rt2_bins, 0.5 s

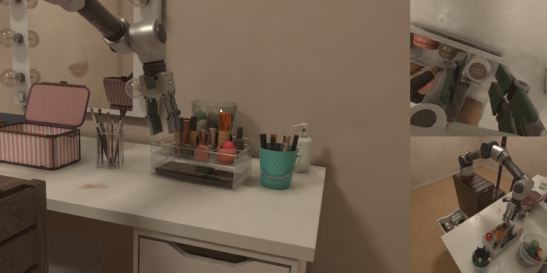R 428 671 141, 20 3 -98, -98 10 -20, 45. Camera 866 -320 346, -30 93 -21, 95 32 5

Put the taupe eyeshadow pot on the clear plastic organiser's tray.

0 131 59 155 152 151 131 61
